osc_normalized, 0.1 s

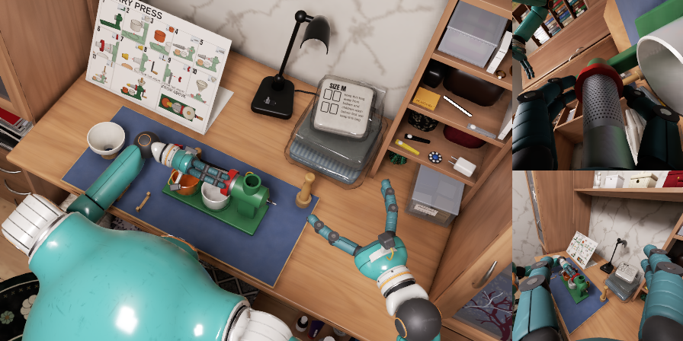R 311 -285 515, 66 75 -7, 74 -64 20, 126, tips 0 -75 146, 12 74 147, -12 74 147. L 458 34 136, 1 -100 0, 55 0 -84, 64, tips 0 44 145, 12 -38 146, -12 -38 146. Base. Camera -273 -296 1442, 51 18 -84, 44 -89 8

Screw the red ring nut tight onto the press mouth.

[0.000, 0.000, 0.000, 0.000, 0.000, 0.000, -1.00, 0.000, 0.000, 0.000, 0.000, 0.000, 0.000, 0.000, 0.000, 0.000, 0.005, -0.001, -0.003, 0.000, 0.000, 0.000, -0.04, 0.000, 0.024, 0.000, 0.000, -0.020, 0.000, 0.000, -0.020, 0.000, 0.000, 0.000, 0.000]
